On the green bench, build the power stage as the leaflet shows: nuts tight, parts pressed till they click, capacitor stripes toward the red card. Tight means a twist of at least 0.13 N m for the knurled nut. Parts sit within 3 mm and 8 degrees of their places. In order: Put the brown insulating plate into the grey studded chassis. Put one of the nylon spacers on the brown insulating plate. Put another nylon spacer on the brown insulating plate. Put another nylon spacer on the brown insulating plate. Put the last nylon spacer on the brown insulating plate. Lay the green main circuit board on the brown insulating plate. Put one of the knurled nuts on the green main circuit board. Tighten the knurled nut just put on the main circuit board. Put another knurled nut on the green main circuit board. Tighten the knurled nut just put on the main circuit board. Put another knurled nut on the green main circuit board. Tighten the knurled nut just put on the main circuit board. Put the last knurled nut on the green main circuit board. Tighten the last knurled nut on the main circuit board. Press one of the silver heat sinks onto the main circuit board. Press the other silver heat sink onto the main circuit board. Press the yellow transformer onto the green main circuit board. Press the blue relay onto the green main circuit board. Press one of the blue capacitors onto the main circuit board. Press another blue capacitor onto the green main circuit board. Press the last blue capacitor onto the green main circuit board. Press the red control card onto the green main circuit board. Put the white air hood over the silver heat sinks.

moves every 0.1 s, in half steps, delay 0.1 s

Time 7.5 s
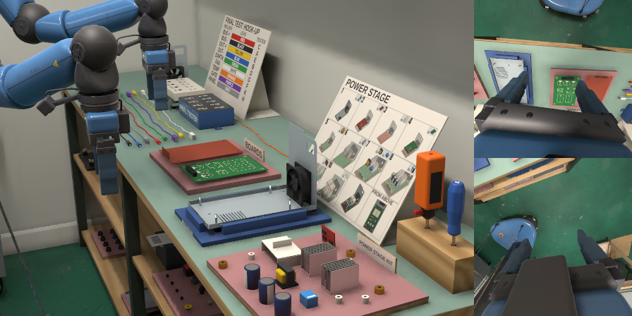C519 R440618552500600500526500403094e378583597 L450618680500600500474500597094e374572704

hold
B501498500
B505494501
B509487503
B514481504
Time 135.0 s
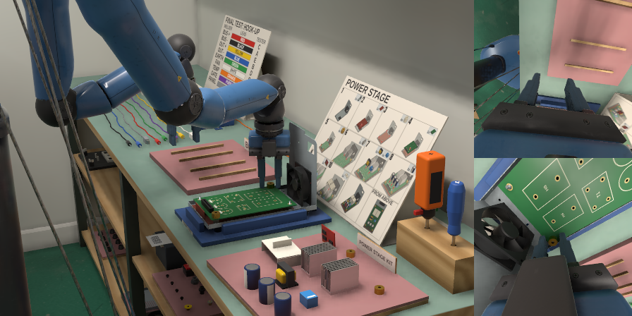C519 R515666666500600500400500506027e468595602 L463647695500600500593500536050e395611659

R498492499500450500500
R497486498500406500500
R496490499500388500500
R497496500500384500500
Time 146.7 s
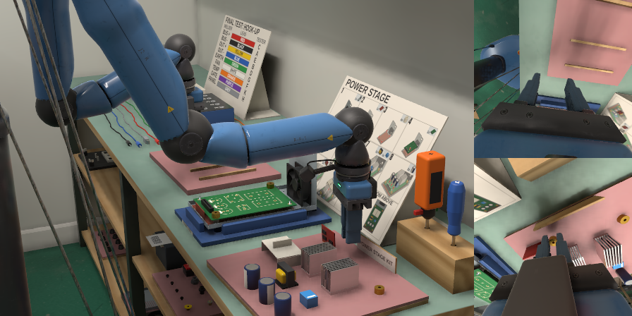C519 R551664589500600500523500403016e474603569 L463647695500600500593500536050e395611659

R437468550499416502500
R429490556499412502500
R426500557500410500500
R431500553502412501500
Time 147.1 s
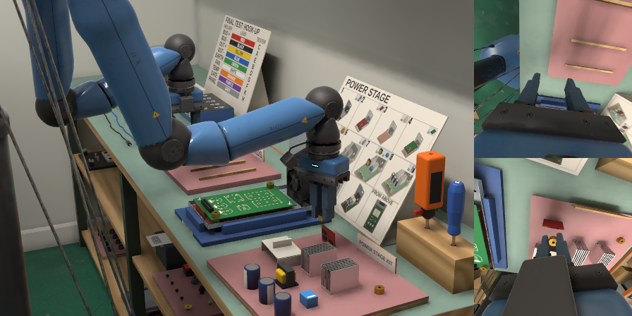C519 R535658602501600500583499444016e461607571 L463647695500600500593500536050e395611659

R433500552500412503500
R435500551500412500500
R437502550500412500500
R437500550500410500500
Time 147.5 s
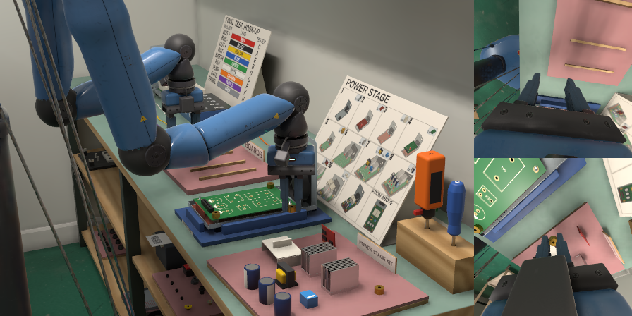C519 R522658612501600500600499500016e455609571 L463647695500600500593500536050e395611659

R437500550502412501500
R435500549500412503500
R437500550499412502500
R437500550500412500500
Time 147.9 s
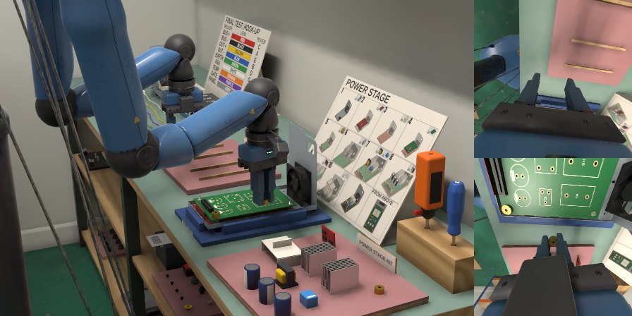C519 R508658623500600499577500564016e449610570 L463647695500600500593500536050e395611659

R434500553502412501500
R430500555502412501500
R426500557502412501500
R425500558502414501500
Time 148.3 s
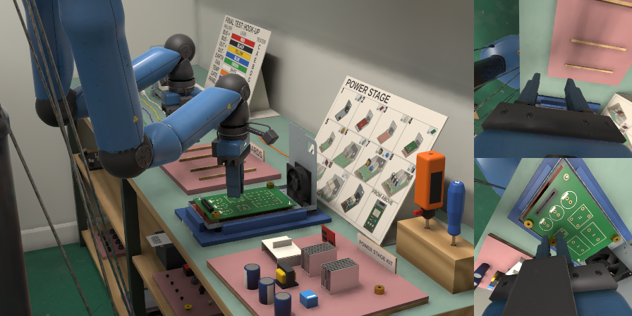C519 R492658635501600500519500598016e446610571 L463647695500600500593500536050e395611659

R425504561500418500500
R428510558500426500500
R446520541500446503500
R469526524500466503500
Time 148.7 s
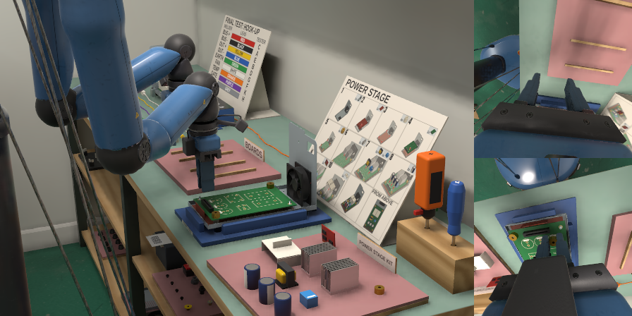C519 R475661648500600499457501590016e444610576 L463647695500600500593500536050e395611659

R487518510502484501500
hold
hold
R500498500500500500500
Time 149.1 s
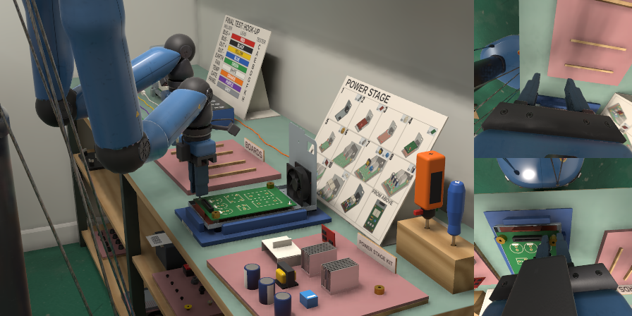C519 R474663650500600500451500587016e444610576 L463647695500600500593500536050e395611659

R500500500
R500504500
R500506500
R498508499
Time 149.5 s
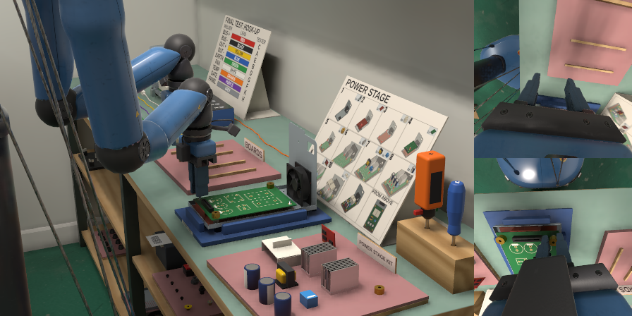C519 R473664650500600500450500587016e444610576 L463647695500600500593500536050e395611659

R498508499
R500508500
R500508500500508500500
R502504501500550500500
